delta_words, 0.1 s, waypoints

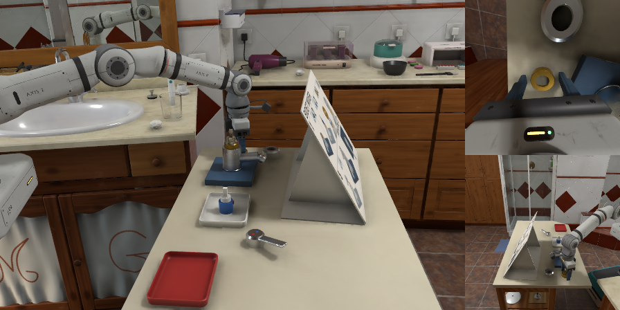R 2 520 1247, 0 100 0, 15 0 -99, 66. Camera 533, -2 39 92, 100 4 0

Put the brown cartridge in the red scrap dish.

R left 5 up 86 near 14 tipaway 0
